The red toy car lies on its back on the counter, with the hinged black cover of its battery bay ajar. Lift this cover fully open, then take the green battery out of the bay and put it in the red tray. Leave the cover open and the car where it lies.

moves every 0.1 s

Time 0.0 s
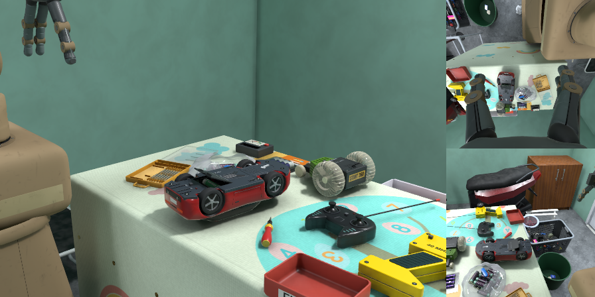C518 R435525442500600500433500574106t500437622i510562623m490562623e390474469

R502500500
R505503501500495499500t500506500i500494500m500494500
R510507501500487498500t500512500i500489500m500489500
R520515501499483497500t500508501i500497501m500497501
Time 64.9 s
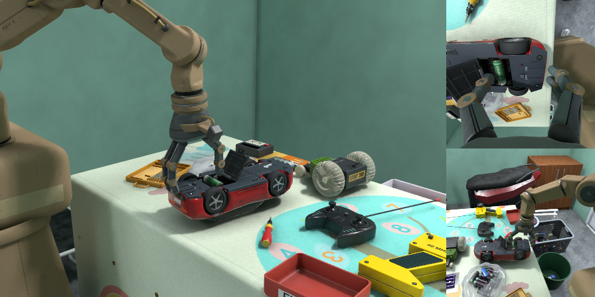C518 R488581458505600504418506444083t500451622i510548624m490548624e438501462

R501492500497500505500
R501494500498500504500
hold
R500500500499500501500
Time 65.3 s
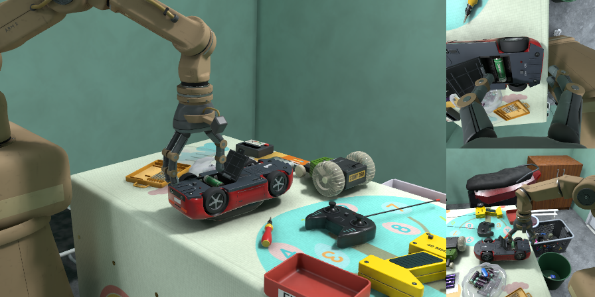C518 R488579458500600500418500443084t500450622i510548624m490549624e439503463

R500500501
hold
R501500500t500503501
R502500501t500508501i500494500m500494500
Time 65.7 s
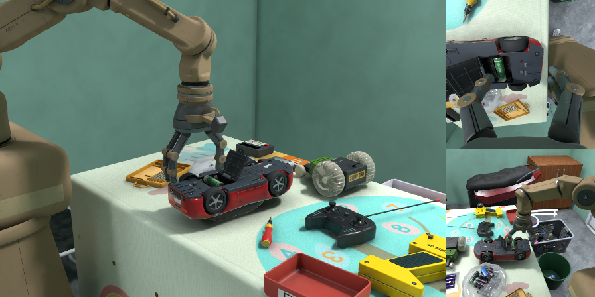C518 R488579458499600500418499443083t500451622i510548624m490549624e439503464

R503500502t500512500i500490499m500490499
R504500502t500510500i500490500m500490500
R504501502i500489500m500489500
R504501503t500504500i500488500m500488500
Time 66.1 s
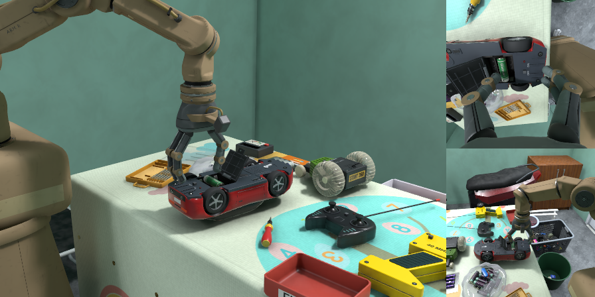C518 R489579459499600500418499443061t500462622i510538623m490538623e440504464

R504500503t500504500i500488500m500488500
R504500502499500501500t500506500i500488500m500488500
R504500502t500507500i500488500m500488500
R504500503t500511500i500487500m500488500
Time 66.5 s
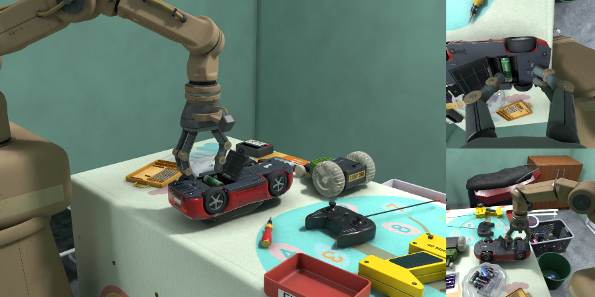C518 R491579460498600499418498443041t500468622i510524623m490524623e441506465

R504500503t500512500i500494500m500494500
R503500503t500512500i500494500m500494500
R504500503t500502499i500497499m500497499
R504501502t500505498i500493498m500493498
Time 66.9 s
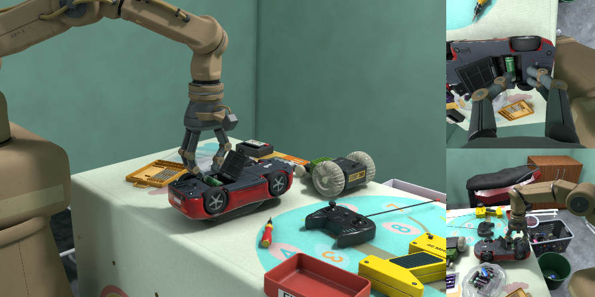C518 R492579461498600499418498443021t500480622i510515623m490516623e442508465

R504502502t500504500i500499500m500499500
R504502502500500501500t500504500i500498500m500498500
R504502503t500507499i500496499m500496499
R504503503t500502500i500501500m500501500
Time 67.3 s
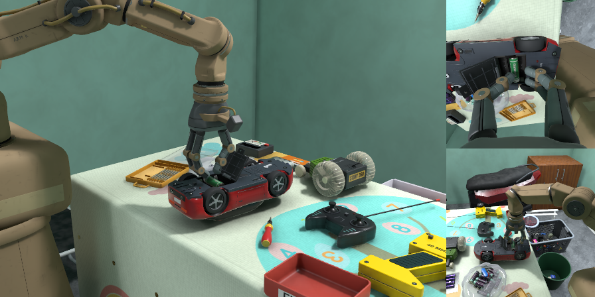C518 R494579462497600499418497443013t500485621i510512623m490512623e443511466

R504502502499500500500t500500501
R504502502i500503501
R503502503
R502502502
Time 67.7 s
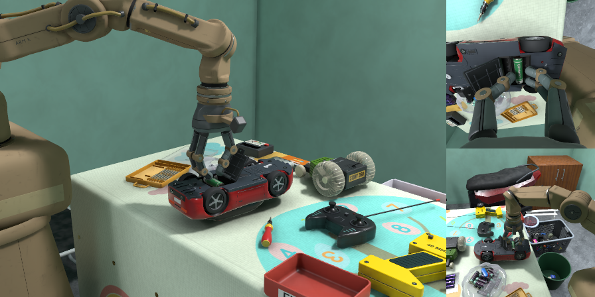C518 R495580463497600498418497443015t500485622i510514623m490514623e444514467

hold
hold
R502502501
R503505502
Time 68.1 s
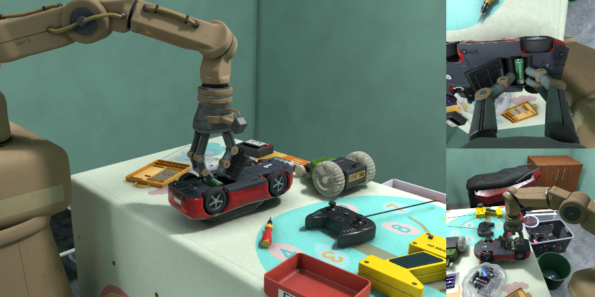C518 R496581463497600498418497443015t500485622i510514623m490514623e445515467

R502507502
R501506501
R501505500
R501504500
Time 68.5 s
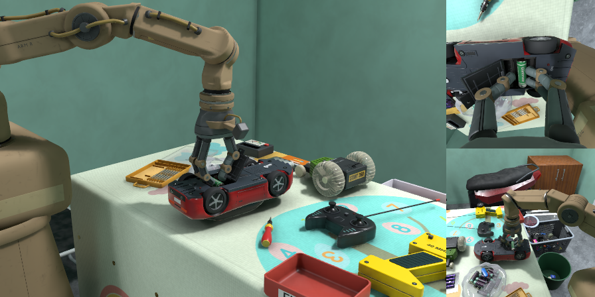C518 R496583464497600498418497443015t500485622i510514623m490514623e445517467

R500503500
hold
R501501500
R501501500500499501500
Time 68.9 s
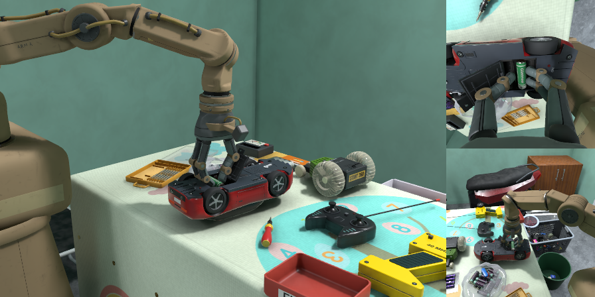C518 R496584463498600498418497443015t500485622i510514623m490514623e445517467

hold
R500501500500500500500
hold
Rm500500501
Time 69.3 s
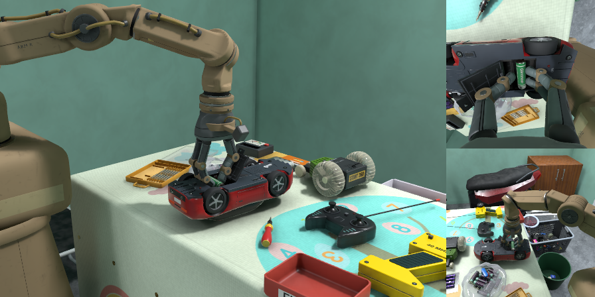C518 R496584463497600498418497443015t500485622i510514623m490514623e445518467

hold
R501501501i500501500
R501502501
hold
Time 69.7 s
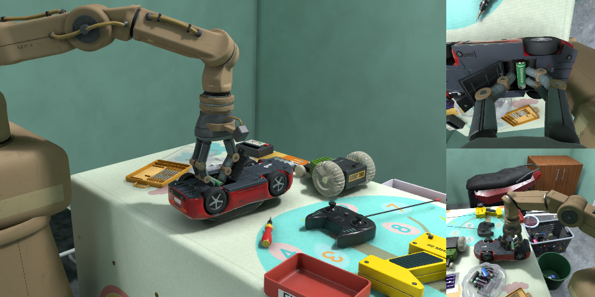C518 R496584463497600498418497443014t500485622i510514623m490514623e445518467

R501503500
Rm500501500
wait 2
R501502501t500505500i500496501m500500501
hold
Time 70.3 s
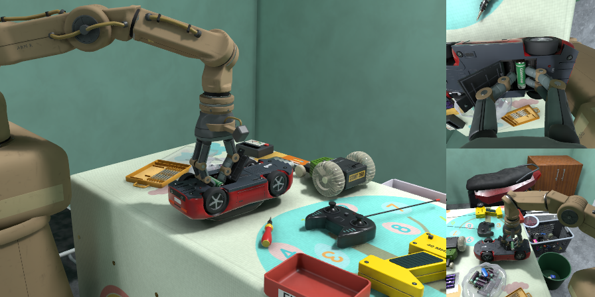C518 R496584464497600498418497443012t500487622i510513623m490513623e446518467

R501501500t500506500i500498500
Rt500503499i500497499m500497499
R500501500t500509496i500492497m500492497
Rt500514492i500487494m500487494
Rt500516491i500486493m500486494
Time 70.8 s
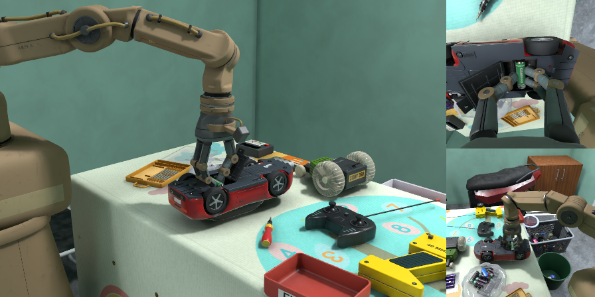C518 R496585464497600498418497443008t500490622i510512623m490512623e446518467

Rt500516492i500485494
Ri500486494
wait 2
R500499500
R500498500
R500497500
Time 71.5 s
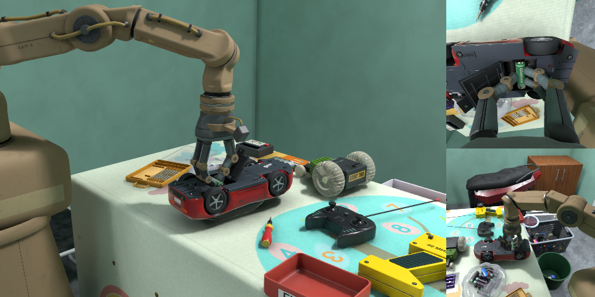C518 R496584464497600498418496443007t500490622i510511623m490511623e446518467

R500497500
R500497500
R501497500
R501497500
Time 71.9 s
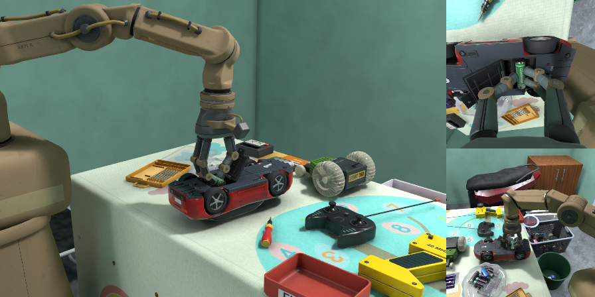C518 R496583463497600498418496443007t500490622i510511623m490511623e445518467

hold
hold
hold
R500494500
R500487500
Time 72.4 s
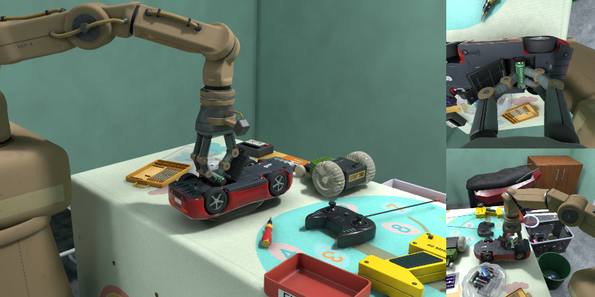C518 R496581463497600498418497443007t500490622i510511623m490511623e445517467

R501484497499499499500
R502484492498498498500
R505486485496497497500
R509489478495496495500
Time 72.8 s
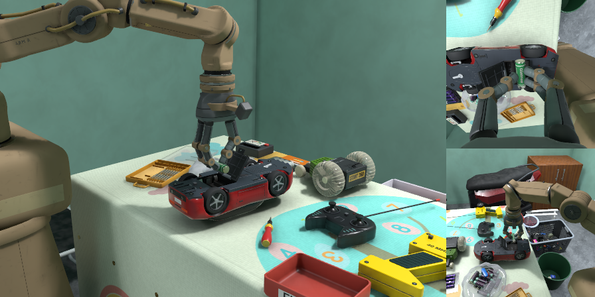C518 R498574458501600494420497440007t500490622i510511623m490511623e444514466

R514493471493494492500
R517495466491492490500
R519497463490491490500
R521499461489491489500
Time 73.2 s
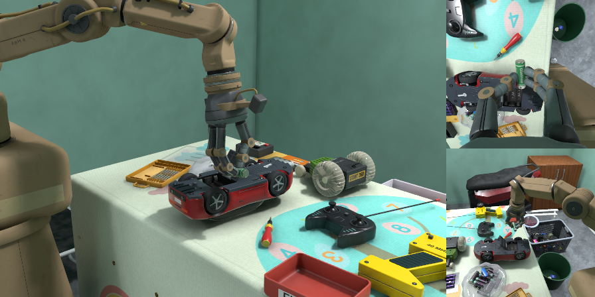C518 R506572443517597482427500431007t500490622i510511623m490511623e444514462

R522500460489491488500
R522499461489490488500
R522498463488490488500
R521498464488491488500
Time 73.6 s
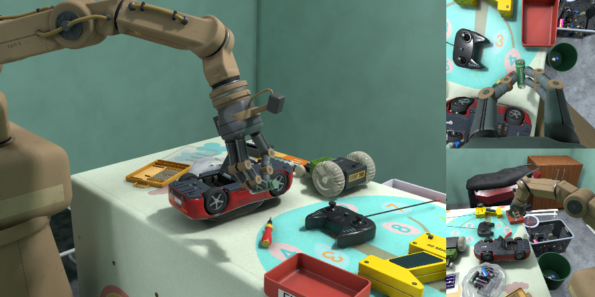C518 R515572426537589471438500421007t500490622i510511623m490511623e443516456

R519497466489491488500
R518496467489490488500
R517495470489490488500
R515495473489491488500
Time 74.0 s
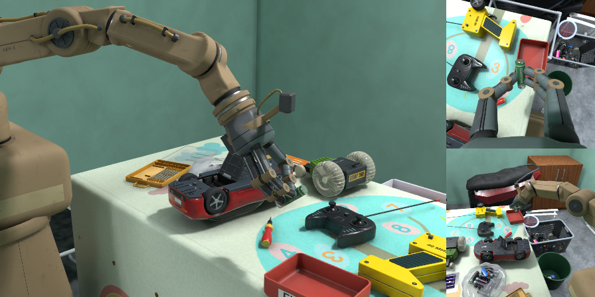C518 R523569412555575465450497414007t500490622i510511623m490511623e442518451

R513495477490492489500
R511495481492493491500
R508496486494494493500
R505497490495496494500
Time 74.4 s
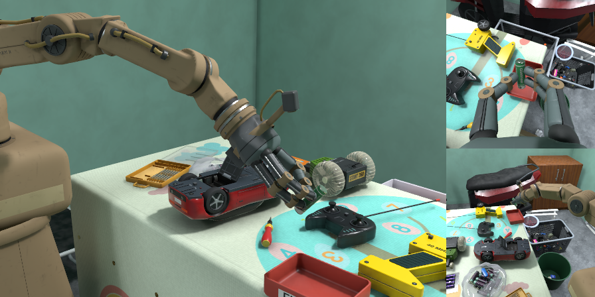C518 R527567405568564464458493409007t500490622i510511623m490511623e441520447

R503498494496497496500
R502498497
hold
hold
hold
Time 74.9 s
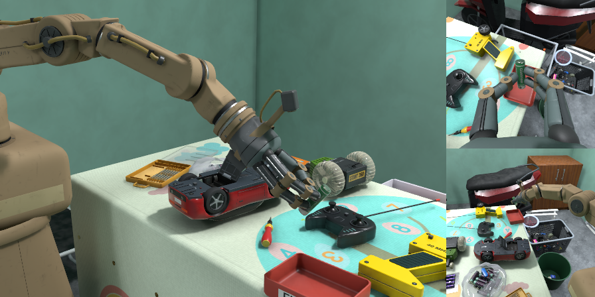C518 R528567403570561463460492409007t500490622i510511623m490511623e441521446

R500502501
R500508501e500507500
R501516501e500516500
R501523501e500521500
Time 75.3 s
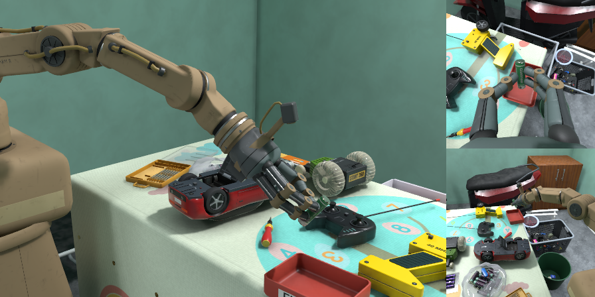C518 R528572403570561464460492409007t500490622i510511623m490511623e441524446

R500521500e500519500
R500518500e499518501
R500518501e500518500
R500518501e500518500
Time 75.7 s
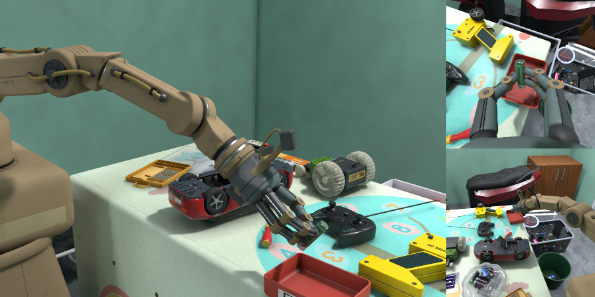C518 R528581403570561463460492409007t500490622i510511623m490511623e441533446

R501518501e499519501
R501518501e500519500
R500516501e500516500
R500512500e498514501
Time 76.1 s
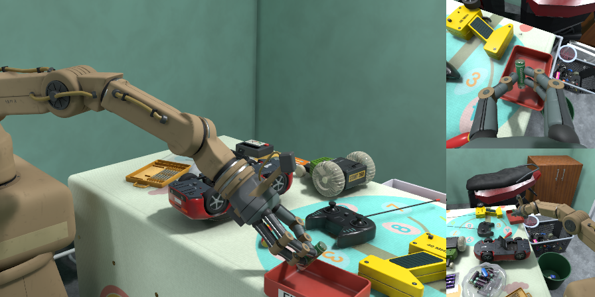C518 R528588403570561464460492409007t500490622i510511623m490511623e441541446

Re499509501
hold
hold
hold
hold
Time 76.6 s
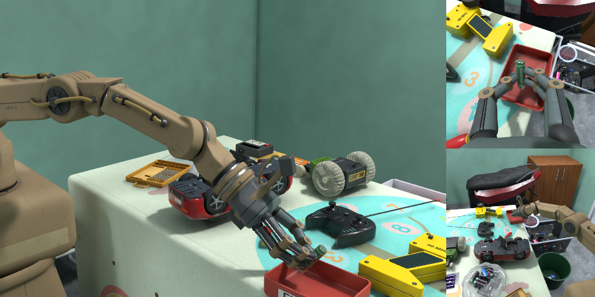C518 R528589403570561463460492409007t500490622i510511623m490511623e441543446

R500506501
R500511501
R500511501
R500509501
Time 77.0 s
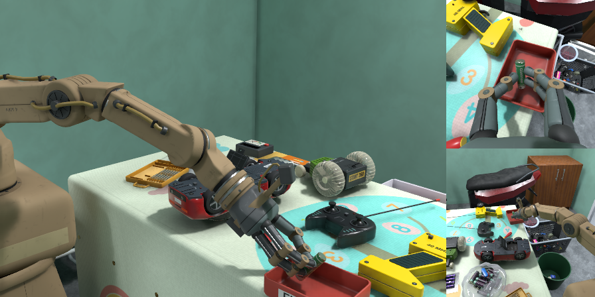C518 R528592403570561463460492409007t500490622i510511623m490511623e441544446

R500507501
R501505500
R501503500
hold
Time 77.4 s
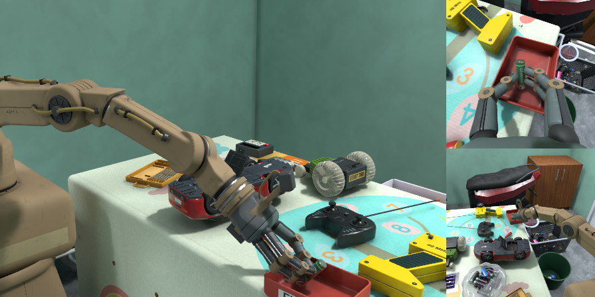C518 R528594403570561463460492409007t500490622i510511623m490511623e442546446

R500502501
hold
hold
Rt500508497i500493498m500493498
R500501501500500500500t500499500i500499500m500499500
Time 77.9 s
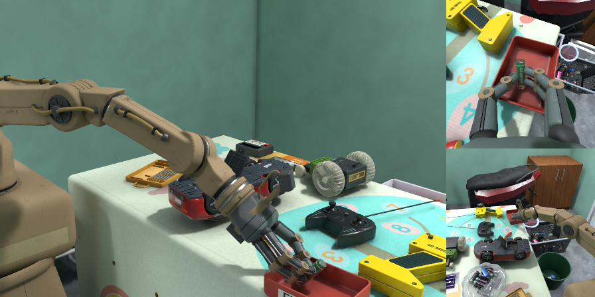C518 R528594403570561463460492409007t500490622i510511623m490511623e442546446

Ri500501500m500501500
Rt500499500i500502500m500502500
Rt500499500i500502500m500502500
Rt500498500i500503500m500503500
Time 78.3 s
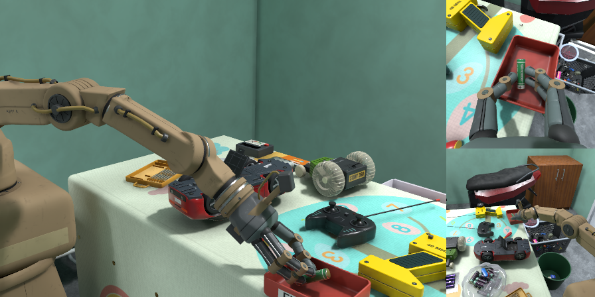C518 R528595403570561463460492409011t500488622i510513623m490514623e442546446

Rt500494500i500505500m500505500
Rt500494500m500504500
hold
hold
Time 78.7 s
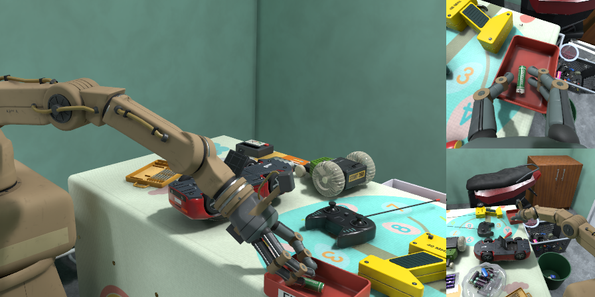C518 R528595403570561463460492409021t500482622i510517623m490518623e442546446

R500493500t500498500i500502500m500502500
R500484500t500493500i500507500m500507500
R498475502t500487500i500513500m500512500
R495469504t500484500i500517500m500516500
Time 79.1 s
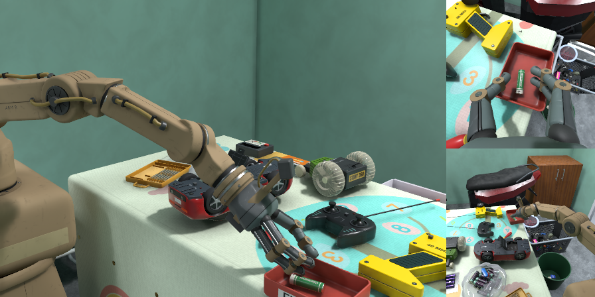C518 R528588403570561463460492409034t500475622i510524624m490524623e441541446

R491463506t500482500i500518500m500518500
R487460507t500483500i500517500m500518500
R483461509
R481464510i500506499
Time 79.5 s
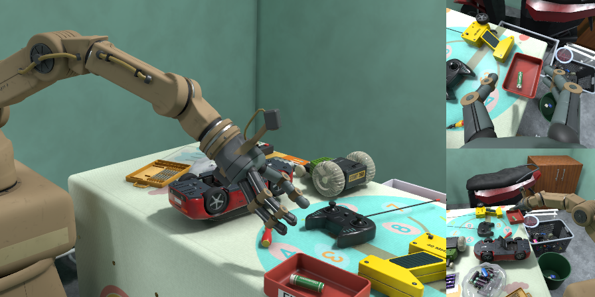C518 R522571406570561463460492409074t500455623i510543624m490544624e435525449

R481470510
R483477509
R487485507i500501500
R492492505
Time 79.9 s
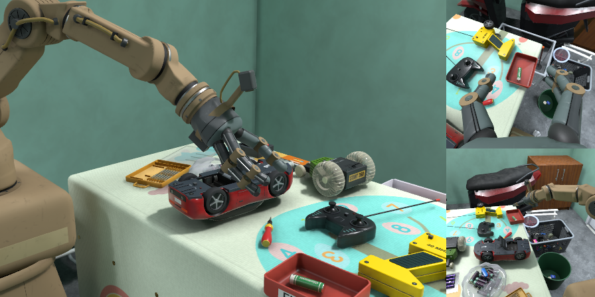C518 R514561410570561463460492409078t500453623i510545623m490546623e427514452

R497497503
hold
hold
hold
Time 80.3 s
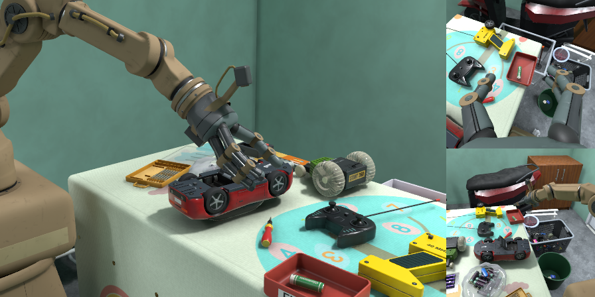C518 R513560410570561463460492409078t500453623i510546623m490546623e427513453

hold
hold
hold
hold
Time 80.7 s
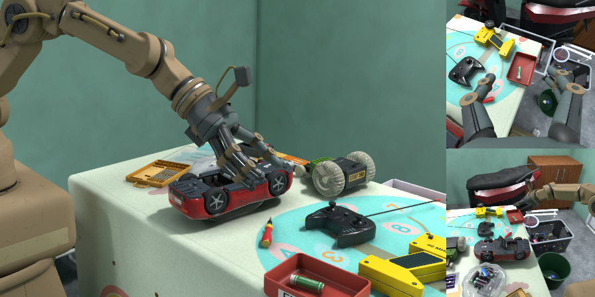C518 R513560410570561463460492409078t500453623i510546623m490546623e427513453

hold
hold
hold
hold
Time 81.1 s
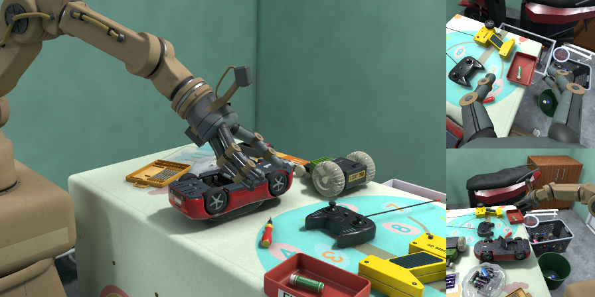C518 R513560410570561463460492409078t500453623i510546623m490546623e427513453

done
